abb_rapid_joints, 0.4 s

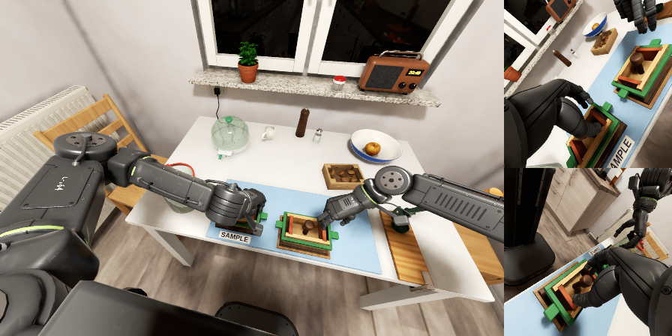R joints 77 57 -97 107 113 -60 -71, 410 -167 178, -1 -2 -100, -33 95 -2, 46, tips 13 10 105, 20 69 105, 5 68 105, -8 34 56, -18 33 50. L joints 79 43 -107 135 28 -73 85, 395 67 184, 0 0 -100, -94 35 0, 35, tips 13 -15 104, 20 -63 105, 5 -63 105, -9 -34 55, -18 -33 50. Torso joints 773. Base. Camera 131 17 691, 65 15 -75, 22 -98 0
T_ROB_R: MoveAbsJ [77.4,57.0,-97.2,106.7,113.2,-59.7,-71.1], vmax, fine, tool0;
T_ROB_R: g_MoveTo 46.4;
T_ROB_R: Set_thumb [12.8,9.6,104.9];
T_ROB_R: Set_index [19.7,69.0,105.4];
T_ROB_R: Set_middle [4.7,68.3,105.0];
T_ROB_R: Set_ring [-8.5,33.8,55.8];
T_ROB_R: Set_little [-17.6,32.9,49.9];
T_ROB_L: MoveAbsJ [78.7,42.7,-106.9,135.2,28.4,-72.7,85.3], vmax, fine, tool0;
T_ROB_L: g_MoveTo 35.4;
T_ROB_L: Set_thumb [12.7,-15.4,104.4];
T_ROB_L: Set_index [20.1,-63.4,105.5];
T_ROB_L: Set_middle [5.5,-63.5,105.2];
T_ROB_L: Set_ring [-8.6,-34.1,55.2];
T_ROB_L: Set_little [-18.1,-33.1,50.2];
Set_torso [773.2];
Set_base [0.0,0.0,0.0];

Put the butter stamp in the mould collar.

T_ROB_R: MoveAbsJ [79.7,70.3,-95.5,109.9,118.7,-66.9,-80.2], vmax, fine, tool0;
T_ROB_R: g_MoveTo 46.7;
T_ROB_R: Set_thumb [12.6,9.9,104.9];
T_ROB_R: Set_index [19.1,69.4,105.4];
T_ROB_R: Set_middle [4.7,68.3,104.9];
T_ROB_R: Set_little [-17.3,32.9,50.0];
T_ROB_L: MoveAbsJ [78.7,42.7,-106.9,135.1,28.5,-72.6,85.2], vmax, fine, tool0;
T_ROB_L: g_MoveTo 35.3;
T_ROB_L: Set_thumb [12.9,-15.0,104.4];
T_ROB_L: Set_index [20.0,-63.4,105.4];
T_ROB_L: Set_little [-17.9,-33.3,50.3];
Set_base [0.0,-0.2,0.0];
